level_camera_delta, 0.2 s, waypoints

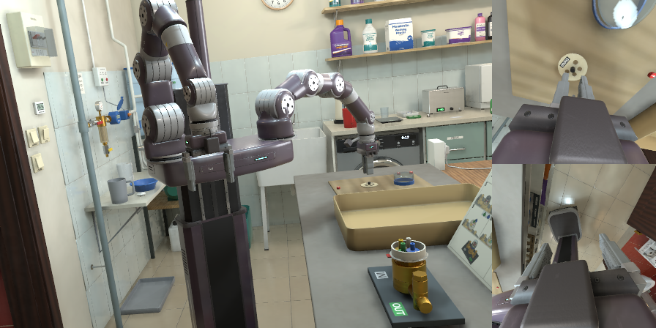R -117 261 1123, 0 100 0, -89 0 -45, 94. L 463 463 1877, 0 100 -1, 17 -1 -99, 22. Base. Camera 1394, -2 20 98, 99 11 0

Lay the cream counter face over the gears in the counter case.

R500500499500500500500 L500505504501500499500
